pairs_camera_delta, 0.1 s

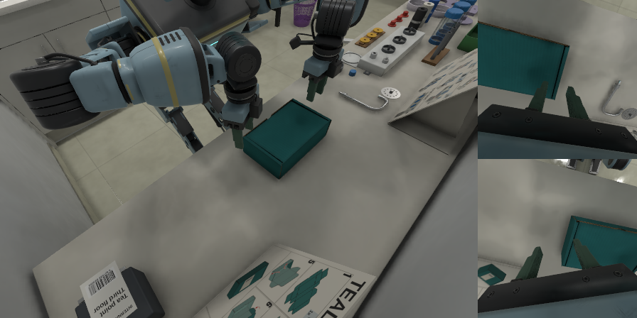R 14 -64 596, 8 62 78, 37 -75 55, 61. L 227 -196 684, 6 58 81, 71 -59 38, 36. Base. Camera 595, -5 -58 -81

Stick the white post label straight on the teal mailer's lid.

R: position x=-47 y=+29 z=-20 rotation rx=-5.3 ry=-3.9 rz=-10.0 | L: position x=+26 y=+18 z=-11 rotation rx=+0.5 ry=-0.3 rz=+0.3 grip=-2 | base forward=+0 left=+0 turn_left=+0.0
